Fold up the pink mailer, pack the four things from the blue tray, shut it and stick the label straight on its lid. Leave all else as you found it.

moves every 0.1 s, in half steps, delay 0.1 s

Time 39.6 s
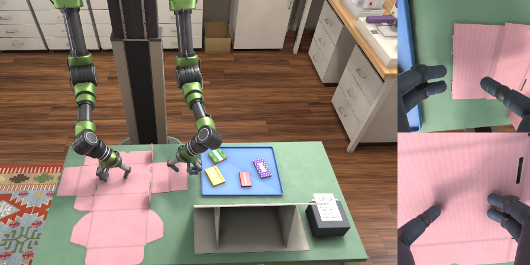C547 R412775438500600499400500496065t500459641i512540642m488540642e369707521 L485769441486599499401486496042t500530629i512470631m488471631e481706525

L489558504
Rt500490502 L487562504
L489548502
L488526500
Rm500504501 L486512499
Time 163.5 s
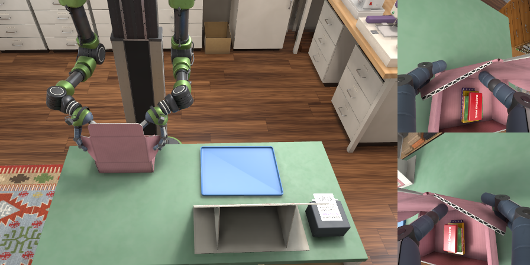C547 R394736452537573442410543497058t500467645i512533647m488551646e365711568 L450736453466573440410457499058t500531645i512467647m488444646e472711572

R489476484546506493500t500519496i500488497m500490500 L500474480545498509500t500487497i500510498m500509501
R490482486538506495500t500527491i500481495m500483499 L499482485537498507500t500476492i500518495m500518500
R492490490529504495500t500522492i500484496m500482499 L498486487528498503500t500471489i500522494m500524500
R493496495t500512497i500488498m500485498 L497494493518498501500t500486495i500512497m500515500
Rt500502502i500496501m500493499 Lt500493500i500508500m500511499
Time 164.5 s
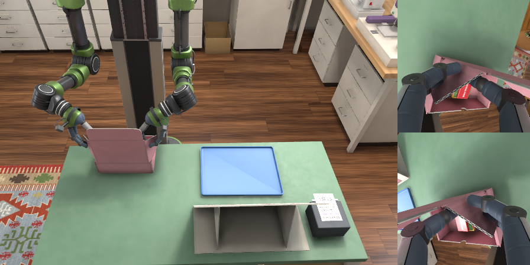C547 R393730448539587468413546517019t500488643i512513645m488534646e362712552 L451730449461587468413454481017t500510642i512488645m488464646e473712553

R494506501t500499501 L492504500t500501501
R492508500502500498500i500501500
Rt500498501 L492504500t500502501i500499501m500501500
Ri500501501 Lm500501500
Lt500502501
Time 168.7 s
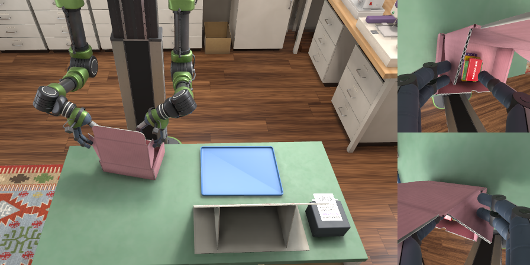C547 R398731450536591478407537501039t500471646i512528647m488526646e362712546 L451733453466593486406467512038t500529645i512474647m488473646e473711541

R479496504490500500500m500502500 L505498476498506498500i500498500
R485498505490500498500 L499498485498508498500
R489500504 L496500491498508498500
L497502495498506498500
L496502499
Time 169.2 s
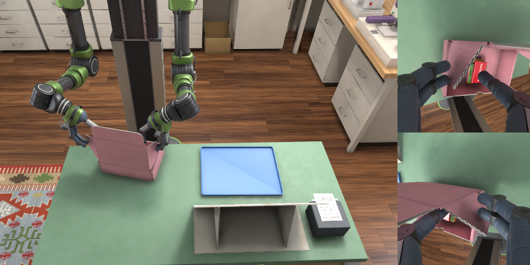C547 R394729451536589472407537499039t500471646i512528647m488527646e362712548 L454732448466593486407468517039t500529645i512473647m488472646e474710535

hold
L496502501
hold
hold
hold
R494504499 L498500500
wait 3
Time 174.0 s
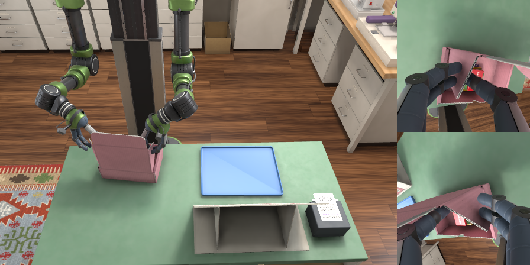C547 R397729444536588469415545529040t500472645i512528647m488529647e362712549 L454732442470592477405469499000t500503643i512489646m488484646e474710538

R518504471510506500500 L494502491500472502500
R517502473508504500500m500497500 L494504491500474502500
R515504474506504499500 L494504491500474502500
R514504478504502501500 L494504491502476500500
R514504480504500501500m500495499 L494502491500478500500
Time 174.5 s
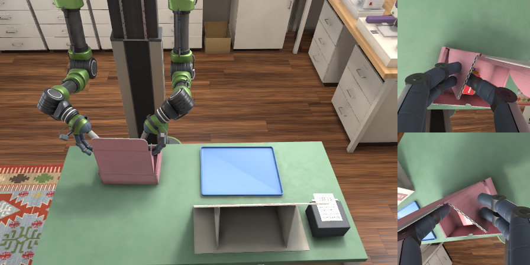C547 R402729437535589473417543535041t500471645i512528647m488531647e362712542 L454731440475592471408468479000t500503643i512489646m488484646e473711542

R512504482t500498501 L493502493500480500500
R509504483502498500500m500494499 L495504495500484502500
hold
hold
R498504500m500495499
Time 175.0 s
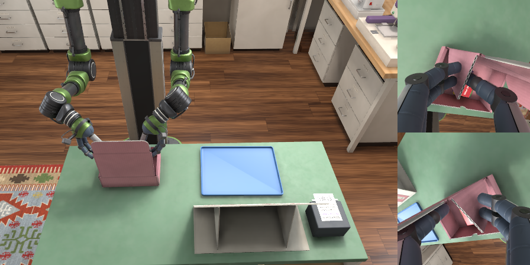C547 R405729434535590474417542535041t500470646i512528647m488529647e362711538 L454731438478592468412467466000t500503643i512489646m488484646e472711544

hold
Rm500495499
Rt500499500
Rt500500499
hold
R497504504498500500500 L493504503498500500500
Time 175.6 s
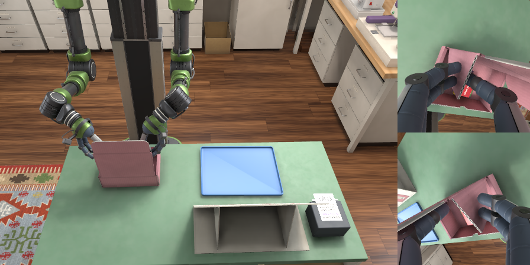C547 R405729434535590474416543535041t500470645i512528647m488528647e362711538 L454731438478592467412467466000t500503643i512489646m488484646e472711544

R498504508494500499500 L495506507494500499500
R499508518488500500500t500500501 L495508515486500497500
R497510526480500500500 L494512523480500498500
R496514534474500499500 L494516529474500499500
R493518537470500498500 L494520533469500500500
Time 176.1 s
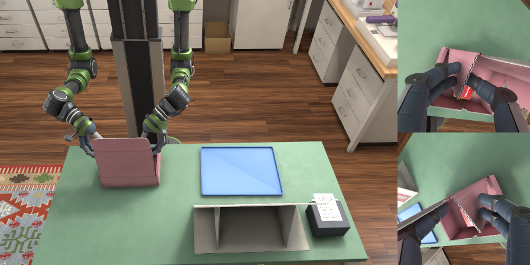C547 R406729436535588468417545532041t500470646i512528647m488528647e362712543 L454732440479590461412466468000t500503643i512489646m488484645e472712550

R492522539465500499500 L493524535465500499500
R492526539464500499500 L493528537462500499500
R492530539461500501500 L491532537460502498500
R492534539462500499500 L491536535460502498500
R490538539461500501500 L492540533460500498500
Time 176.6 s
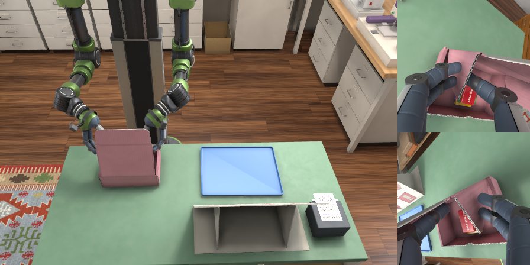C547 R405733444536575444417553517041t500470646i512528647m488528647e362711562 L453736448479575437411459480000t500503643i512489646m488484645e472711570

R491540537462500499500 L492542531460500498500i500512495m500508498
R491534527471500501500m500495499 L494536523469500500500
R491522515484500501500
L494514501494500501500
hold
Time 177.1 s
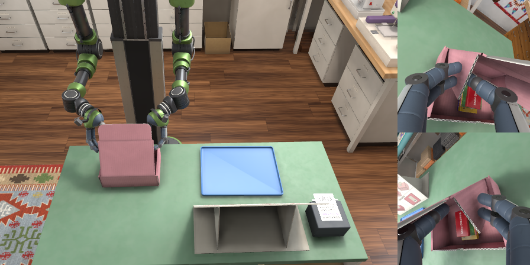C547 R405738450537560429417556505040t500470646i512528647m488527647e362709576 L453741453480559422411456490000t500504643i512490646m488485645e472708583

Rm500496499
R494508499
R495516507492500498500m500497499 L491516504492500498500
R495528515478498498500 L491528513478500498500
R495540526465498499500 L490542519465500499500
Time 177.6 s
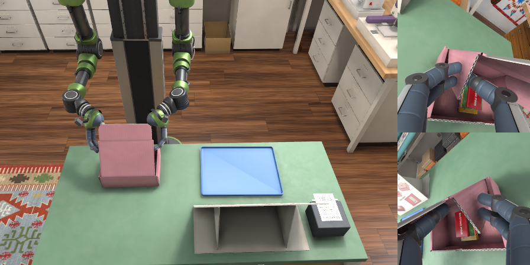C547 R405738450537558427418557503040t500470646i512528647m488527646e362709576 L453742453480557420411456491000t500504643i512490646m488485645e472708584

R492548529459500500500 L490548520457500500500
R491550527457500500500 L490550519455500500500
R490550520458502498500 L491548515455500500500
R490536512468502498500 L492536509465500499500
R489522504482502499500t500500499
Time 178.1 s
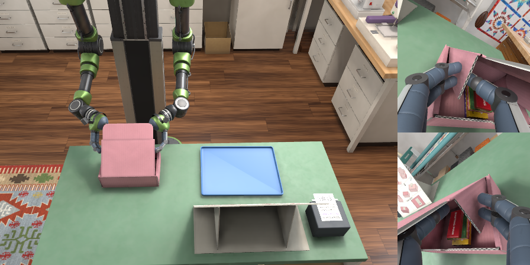C547 R405746456538536415418556487040t500471646i512528647m488528646e362707581 L453749457480534408410456503000t500504643i512490646m488485646e472706588

hold
R493502497498500500500 L491504496
hold
Rt500498501i500502500m500499500 Lt500490495i500510496m500507498
R489502496t500495501i500504500m500502500 Lt500495498i500505498m500503499
R484502497m500503500 Lt500501500i500499500m500499500
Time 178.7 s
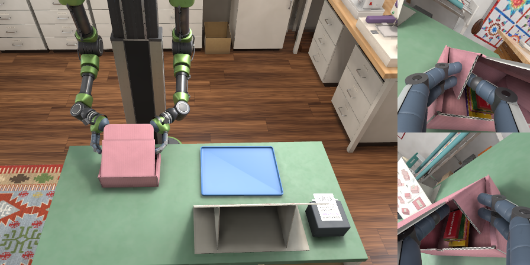C547 R405748457537529412418555483040t500471645i512528647m488528646e362707580 L453752458480526405410457507000t500504643i512490646m488484646e472707587

R482502497t500495500m500503500 Lt500502500i500498500m500498500
Rt500496500m500502500 Lt500503500i500497500m500497500
R488502500502500500500t500498500 L492500498t500503500i500496500m500496500
R489502504506500499500t500501500 L494498499502500500500t500514500i500490500m500490500
R486500510512500500500 L495496505508500502500t500517501i500487500m500489500
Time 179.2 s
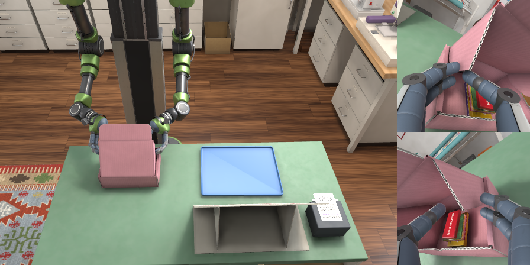C547 R403748456537529412418555483050t500465646i512532647m488531646e363707580 L453752458480526406410457507006t500507644i512486646m488481646e472707587

R485500515518500499500 L496494511514500501500t500515501i500491500m500494500
R484496521521494508500t500501500 L498492522528506493500i500496501m500500501
R482496529523486517500 L501488529540514483500m500503501
R475496522524480523500 L509490528541518477500
R466502508526480521500 L521494520534518480500
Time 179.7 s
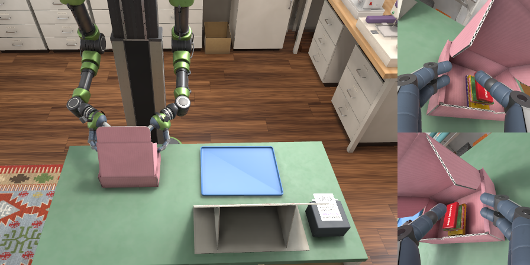C547 R402748461539541417417554488048t500466646i512532647m488532646e365706585 L454750461478539411409458504033t500525645i512475646m488474647e471705591

R460506494527482517500 L528500512524516482500
R460508488530484516500 L531500506519516485500
R452504487533480517500 L540500495525520485500
R437500488543474520500 L556502484538526483500
R424496483549468520500 L570508475548532481500
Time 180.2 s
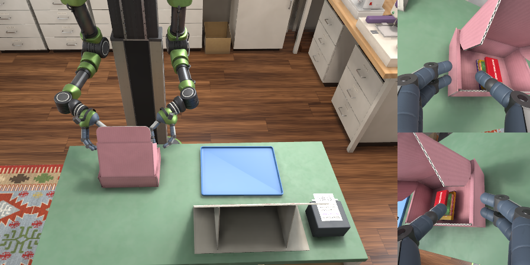C547 R396747461542561433412545485048t500466646i512532647m488532646e369708578 L460749465473559424405469509033t500525645i512475647m488475647e465706588

R419494476553464520500 L579510470553534480500
R435498477544472517500 L562508475542528484500
R460500486 L535502486526516491500
R482504499
R493502505504498501500
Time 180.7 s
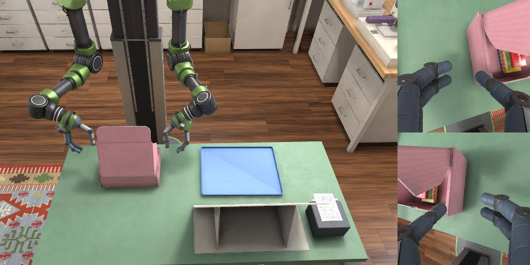C547 R382746458544582464410539479048t500466646i512532647m488532646e364712555 L475751461468582452405475521033t500525645i512475647m488475647e469712565

hold
hold
hold
hold
hold
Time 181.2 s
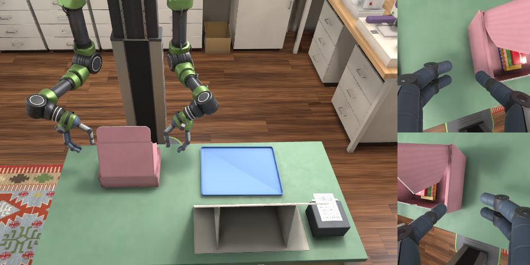C547 R382746459544583466410539479048t500466646i512532647m488532646e363712555 L475751461468582453405475521033t500525645i512475647m488475647e469712564

R496506497 L494502497
hold
hold
R496504499 L494504499
hold
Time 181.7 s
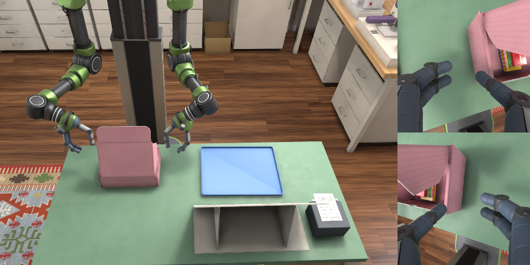C547 R382746458544583466410539479048t500466646i512532647m488532646e363712554 L475751461468582453405475521033t500525645i512475647m488475647e469712563

hold
R490464490522500504500 L498486459474518487500t500506501i500494500m500494500
R482422478542502504500 L500470416448536474500t500515501i500486500m500486500
R477390469555510502500 L498466382427552466500t500517500i500483500m500483500
R482386468555518498500 L493474376424560463500
R500392469552520496500 L486488383422564463500
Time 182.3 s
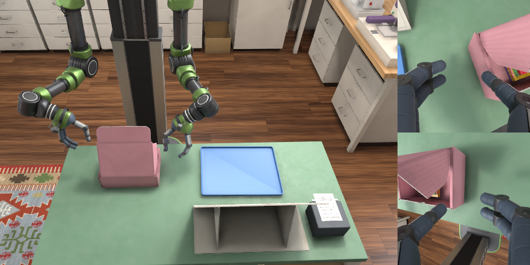C547 R380736456542589481409540488048t500466646i512532647m488532646e360712544 L475747450468573440409493540057t500538646i512464647m488464647e472712557

R522398472548516493500 L478496394422566463500
R550408471548506495500 L467500406421570465500t500501500
R571414471548498495500 L459500417423572465500
R583422469547494499500 L453496428425576465500
R589432470547492501500 L451494440427578466500
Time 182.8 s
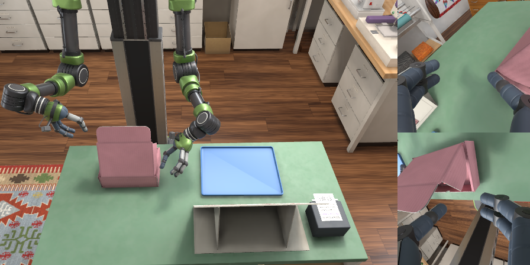C547 R387714450543590510410542511048t500467646i512532647m488532646e356708524 L471745426449543426442547567069t500544645i512458647m488457647e477710539

R599454474542490504500 L447488455429580468500
R608476478537486507500 L447488469430582470500
R618494482533484510500 L449488480434584471500
R621504483529484510500 L451490489436586471500
R621510483525490507500 L458494498438588472500
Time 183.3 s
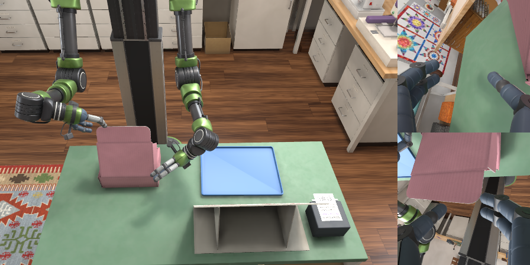C547 R409704445537583540407534516048t500467646i512532647m488532646e362700505 L460742416418524449495587548069t500544645i512457647m488457647e480705521

R613510485522496504500 L462498505440592474500
R577508490514500503500 L473500511444594475500
R537504497 L483502515445594477500
R508502500 L494504519447596478500
L501506518451596478500
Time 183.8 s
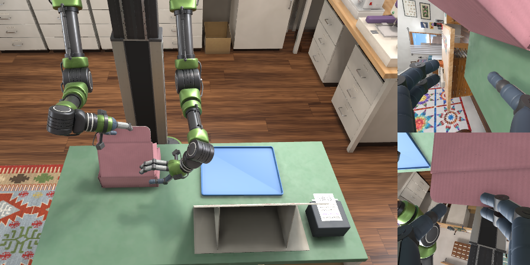C547 R430705443532578554405527516048t500467646i512532647m488532646e372694497 L453742418404529500529596497069t500544645i512457647m488457647e480696504

L495506517457590482500
L481510517465576483500
L442516517476552489500
L403520516487528493500
L373522514
